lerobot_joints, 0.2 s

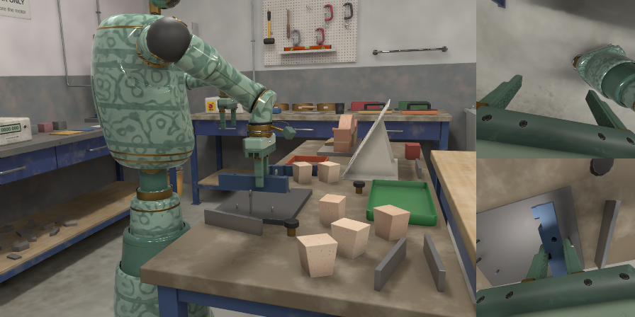R joints 78 90 -107 121 92 -72 -92, 294 -431 99, 1 0 -100, -54 -84 -1, 25. L joints 13 71 -18 124 107 -114 44, 336 376 160, 0 -1 -100, -53 -85 0, 110. Torso joints 406. Base. Camera 53 -1455 368, 17 97 -19, 98 -18 -3
{"right_j1.pos": 78.1, "right_j2.pos": 90.0, "right_j3.pos": -106.8, "right_j4.pos": 120.9, "right_j5.pos": 91.5, "right_j6.pos": -72.5, "right_j7.pos": -91.6, "right_grip.pos": 23, "left_j1.pos": 13.0, "left_j2.pos": 70.9, "left_j3.pos": -18.1, "left_j4.pos": 124.2, "left_j5.pos": 107.3, "left_j6.pos": -114.0, "left_j7.pos": 44.0, "left_grip.pos": 100, "t1.pos": 405.7, "forward.pos": 0.0, "left.pos": 0.0, "turn_left.pos": 0.0}

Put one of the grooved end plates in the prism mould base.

{"right_j1.pos": 75.5, "right_j2.pos": 87.1, "right_j3.pos": -108.0, "right_j4.pos": 117.8, "right_j5.pos": 89.7, "right_j6.pos": -68.9, "right_j7.pos": -92.9, "right_grip.pos": 0, "left_j1.pos": 12.4, "left_j2.pos": 71.0, "left_j3.pos": -17.8, "left_j4.pos": 124.1, "left_j5.pos": 107.1, "left_j6.pos": -113.6, "left_j7.pos": 43.5, "left_grip.pos": 100, "t1.pos": 406.1, "forward.pos": 0.2, "left.pos": 0.1, "turn_left.pos": 0.0}
